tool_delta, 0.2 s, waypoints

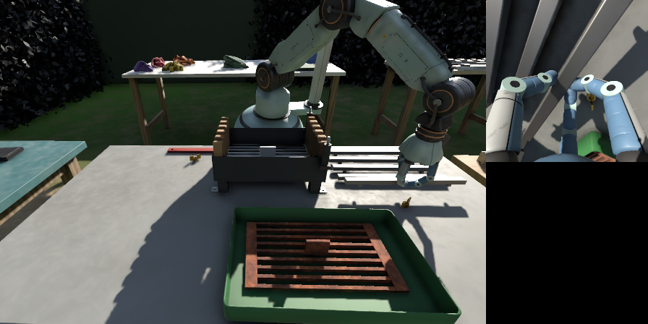R 450 407 579, 1 99 14, -5 14 -99, 12, tips 0 -21 146, 7 9 142, -4 9 142. Base. Camera 451, -1 50 87, 100 2 0

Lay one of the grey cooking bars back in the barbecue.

R500496473500500500488t500525486i481484484m517484485
